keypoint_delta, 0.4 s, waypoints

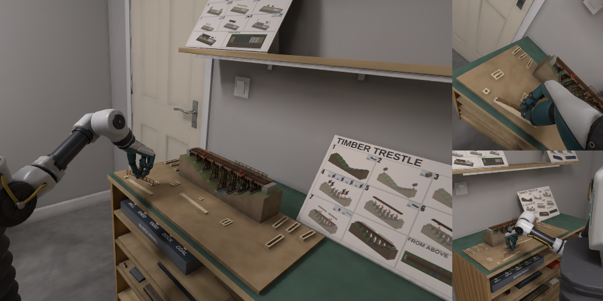R -258 397 839, 0 100 -1, 64 0 76, 0, tips 14 40 125, 24 52 126, 7 54 125, -10 40 59, -21 40 54. Base. Camera 462, 3 32 95, 100 -9 0

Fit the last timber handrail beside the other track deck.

R507485502501501502501501502t502509497i499495498m500496498r500503498l500501499 B500500500
